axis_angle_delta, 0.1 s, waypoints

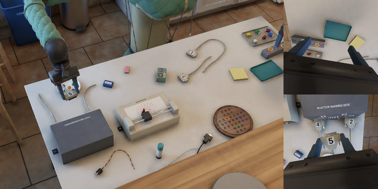R 620 -819 143, 33 5 -94, 13 -99 0, 54. L 781 216 201, 0 0 -100, 0 -100 0, 110. Camera 1605 -1053 1283, -57 33 -75, 46 89 5

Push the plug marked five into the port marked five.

right position: 0.8 -0.9 -2.6; rotation: -0.09 -0.01 -1.00 3.8; gripper: 4.4
left position: 0.0 -0.1 0.0; rotation: -0.80 -0.52 -0.31 0.1
